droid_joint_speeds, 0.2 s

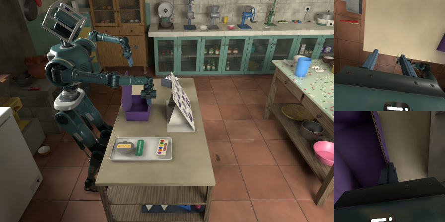R joints 83 2 -110 53 96 -70 -37, 546 -11 62, 0 -1 -100, 100 -2 0, 3. L joints 75 98 -77 121 87 -77 23, 351 439 215, 20 -1 -98, -1 -100 1, 60. Torso joints 425. Base. Camera 734 -1469 980, -3 83 -55, 100 3 -1

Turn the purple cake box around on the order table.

[0.10, 0.15, -0.14, 0.19, 0.12, 0.09, 0.43, 1.00, 0.00, 0.00, 0.01, 0.01, 0.00, -0.01, 0.01, 0.46, -0.002, 0.000, 0.000, 0.00]
